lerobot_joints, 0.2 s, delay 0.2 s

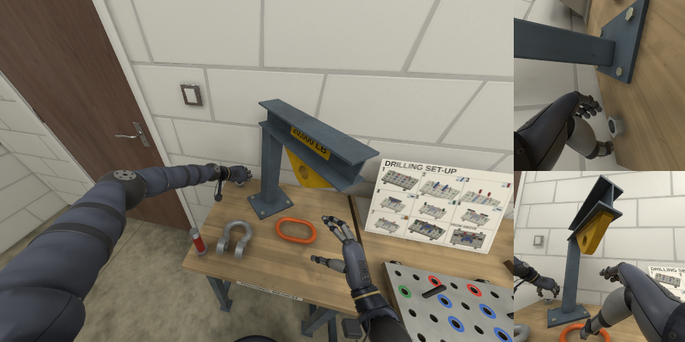R joints -36 21 -6 138 -16 -5 60, 400 -148 183, 71 54 -46, 65 -24 72, 96, tips 15 -12 123, 21 106 124, 4 106 125, -13 107 122, -28 104 102. L joints 80 24 -116 52 -35 12 76, 758 158 53, 63 14 -76, -21 98 0, 60, tips 15 -9 124, 21 -84 126, 4 -84 125, -12 -85 122, -28 -87 109. Torso joints 744. Base. Camera 134 9 646, 76 7 -64, 10 -100 0
{"right_j1.pos": -35.7, "right_j2.pos": 20.7, "right_j3.pos": -6.1, "right_j4.pos": 137.7, "right_j5.pos": -16.0, "right_j6.pos": -5.4, "right_j7.pos": 60.3, "right_grip.pos": 100, "right_thumb_x.pos": 15.0, "right_thumb_y.pos": -12.1, "right_thumb_z.pos": 123.1, "right_index_x.pos": 21.1, "right_index_y.pos": 105.7, "right_index_z.pos": 124.2, "right_middle_x.pos": 4.0, "right_middle_y.pos": 106.3, "right_middle_z.pos": 125.3, "right_ring_x.pos": -12.5, "right_ring_y.pos": 106.7, "right_ring_z.pos": 121.6, "right_little_x.pos": -28.1, "right_little_y.pos": 104.4, "right_little_z.pos": 102.2, "left_j1.pos": 79.6, "left_j2.pos": 23.7, "left_j3.pos": -115.9, "left_j4.pos": 51.6, "left_j5.pos": -34.8, "left_j6.pos": 11.6, "left_j7.pos": 76.4, "left_grip.pos": 62, "left_thumb_x.pos": 15.3, "left_thumb_y.pos": -9.4, "left_thumb_z.pos": 124.4, "left_index_x.pos": 21.0, "left_index_y.pos": -84.2, "left_index_z.pos": 125.5, "left_middle_x.pos": 4.1, "left_middle_y.pos": -84.4, "left_middle_z.pos": 125.2, "left_ring_x.pos": -12.5, "left_ring_y.pos": -85.2, "left_ring_z.pos": 121.6, "left_little_x.pos": -27.7, "left_little_y.pos": -86.6, "left_little_z.pos": 109.4, "t1.pos": 744.4, "forward.pos": 0.0, "left.pos": 0.0, "turn_left.pos": 0.0}

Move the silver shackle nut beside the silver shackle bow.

{"right_j1.pos": -35.6, "right_j2.pos": 20.7, "right_j3.pos": -6.1, "right_j4.pos": 137.7, "right_j5.pos": -16.0, "right_j6.pos": -5.4, "right_j7.pos": 60.3, "right_grip.pos": 100, "right_thumb_x.pos": 14.9, "right_thumb_y.pos": -12.0, "right_thumb_z.pos": 123.1, "right_index_x.pos": 21.1, "right_index_y.pos": 105.6, "right_index_z.pos": 124.3, "right_middle_x.pos": 3.9, "right_middle_y.pos": 106.3, "right_middle_z.pos": 125.3, "right_ring_x.pos": -12.6, "right_ring_y.pos": 106.7, "right_ring_z.pos": 121.6, "right_little_x.pos": -28.2, "right_little_y.pos": 104.3, "right_little_z.pos": 102.2, "left_j1.pos": 78.7, "left_j2.pos": 23.3, "left_j3.pos": -115.0, "left_j4.pos": 50.5, "left_j5.pos": -34.8, "left_j6.pos": 12.0, "left_j7.pos": 75.7, "left_grip.pos": 61, "left_thumb_x.pos": 15.3, "left_thumb_y.pos": -11.8, "left_thumb_z.pos": 124.4, "left_index_x.pos": 21.0, "left_index_y.pos": -81.7, "left_index_z.pos": 125.5, "left_middle_x.pos": 4.1, "left_middle_y.pos": -81.9, "left_middle_z.pos": 125.2, "left_ring_x.pos": -12.5, "left_ring_y.pos": -82.6, "left_ring_z.pos": 121.6, "left_little_x.pos": -27.7, "left_little_y.pos": -84.6, "left_little_z.pos": 109.4, "t1.pos": 744.3, "forward.pos": 0.0, "left.pos": 0.0, "turn_left.pos": 0.0}
